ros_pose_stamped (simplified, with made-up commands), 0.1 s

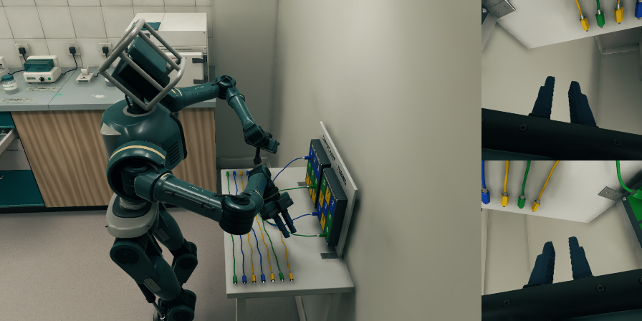R 503 -222 134, 44 -55 -71, 78 63 1, 21. L 505 239 160, 43 56 -71, -80 60 -1, 21. Base. Camera 272 -1084 1016, 6 82 -56, 100 -7 1
right_pose: {position: {x: 0.5031, y: -0.2216, z: 0.1343}, orientation: {x: 0.401, y: 0.833, z: -0.162, w: 0.345}}
right_gripper: {position: 0.0212}
left_pose: {position: {x: 0.5045, y: 0.2392, z: 0.1598}, orientation: {x: -0.415, y: 0.825, z: 0.168, w: 0.344}}
left_gripper: {position: 0.0212}
base: {forward: 0.0000, left: 0.0000, turn_left: 0.000}

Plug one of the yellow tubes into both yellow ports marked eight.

right_pose: {position: {x: 0.5020, y: -0.2502, z: 0.1295}, orientation: {x: 0.468, y: 0.798, z: -0.191, w: 0.327}}
left_pose: {position: {x: 0.5022, y: 0.2537, z: 0.1396}, orientation: {x: -0.480, y: 0.789, z: 0.195, w: 0.330}}
base: {forward: 0.0001, left: 0.0000, turn_left: 0.000}
